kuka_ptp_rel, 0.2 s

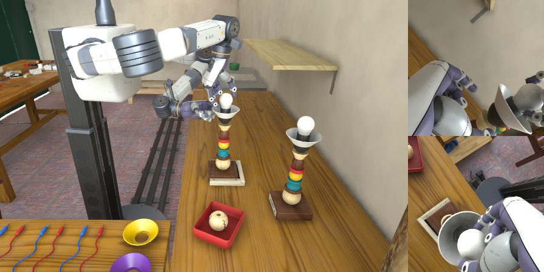R joints 104 39 -91 99 106 -102 -145, 523 -165 305, 45 23 -86, -78 -38 -50, 31, tips 15 15 125, 15 78 125, 6 44 74, -10 40 66, -21 39 59. L joints 82 -2 -123 113 -10 -112 -152, 480 -116 234, 71 -70 0, -70 -71 0, 40, tips 15 -9 124, 15 -85 125, 7 -43 74, -10 -40 66, -21 -39 59. Torso joints 743. Base. Camera 576 -1014 588, -13 89 -45, 99 15 1

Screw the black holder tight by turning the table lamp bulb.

R: PTP_REL {A1 -0.10, A2 0.03, A3 -0.03, A4 0.08, A5 -0.09, A6 0.09, A7 0.02}
R: GRIP(31.3)
L: GRIP(39.6)
